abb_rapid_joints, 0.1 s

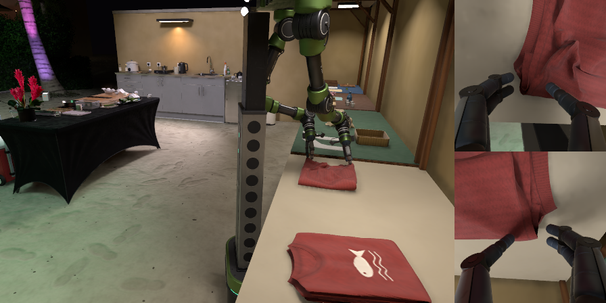R joints -48 21 53 -32 -110 -19, 441 31 858, 25 -18 -95, 32 94 -10, 51, tips 0 -34 146, 12 34 146, -12 34 147. L joints 1 -30 104 53 -83 68, 246 106 858, 6 -23 -97, -13 -97 22, 51, tips 0 34 146, 12 -34 147, -12 -34 147. Torso joints 793. Base. Camera -311 -1538 1448, 4 95 -32, 100 -4 1
T_ROB_R: MoveAbsJ [-47.7,20.6,52.8,-31.6,-110.2,-19.3], vmax, fine, tool0;
T_ROB_R: g_MoveTo 51.1;
T_ROB_R: Set_thumb [0.0,-34.4,145.7];
T_ROB_R: Set_index [11.5,33.7,146.5];
T_ROB_R: Set_middle [-11.5,34.0,146.7];
T_ROB_L: MoveAbsJ [1.4,-30.4,104.0,53.1,-83.2,67.8], vmax, fine, tool0;
T_ROB_L: g_MoveTo 51.2;
T_ROB_L: Set_thumb [0.0,34.2,145.5];
T_ROB_L: Set_index [11.5,-34.1,146.6];
T_ROB_L: Set_middle [-11.5,-34.1,146.6];
Set_torso [793.2];
Set_base [0.0,0.0,0.0];

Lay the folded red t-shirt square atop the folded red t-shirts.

T_ROB_R: MoveAbsJ [-47.4,22.8,47.2,-30.6,-107.7,-18.6], vmax, fine, tool0;
T_ROB_R: g_MoveTo 51.3;
T_ROB_R: Set_thumb [0.0,-34.4,145.8];
T_ROB_R: Set_index [11.5,33.0,146.4];
T_ROB_R: Set_middle [-11.5,33.3,146.7];
T_ROB_L: MoveAbsJ [0.2,-29.7,101.7,52.8,-80.9,68.6], vmax, fine, tool0;
T_ROB_L: g_MoveTo 50.2;
T_ROB_L: Set_thumb [0.0,33.5,145.5];
T_ROB_L: Set_index [11.5,-33.4,146.5];
T_ROB_L: Set_middle [-11.5,-33.4,146.6];
Set_base [0.0,-0.1,0.0];
